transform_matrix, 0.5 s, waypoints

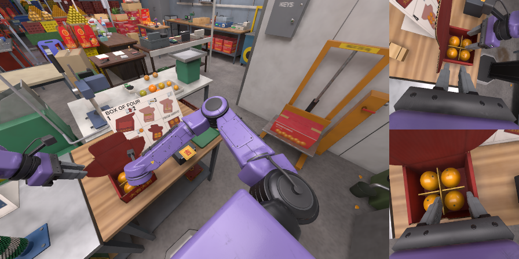R 492 -15 879, 48 5 -87, 11 -99 0, 59. L 541 144 1033, 4 -48 -88, -99 -11 1, 24. Base. Head -38 46. Camera 114 -50 1480, 54 -43 -72, -62 -79 0
right matrix: 0.869 0.106 0.483 0.492 0.093 -0.994 0.050 -0.015 0.485 0.001 -0.874 0.879; gripper: 0.059
left matrix: 0.098 -0.994 0.043 0.541 -0.871 -0.107 -0.479 0.144 0.481 0.009 -0.877 1.033; gripper: 0.024
base: 0.000 0.000 0.000
head: -0.666 0.806

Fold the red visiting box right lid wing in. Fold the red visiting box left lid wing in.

right matrix: 0.817 0.376 0.437 0.499 0.317 -0.926 0.205 -0.041 0.482 -0.029 -0.876 0.957; gripper: 0.050
left matrix: 0.099 -0.994 0.043 0.578 -0.871 -0.108 -0.480 0.177 0.482 0.010 -0.876 1.018
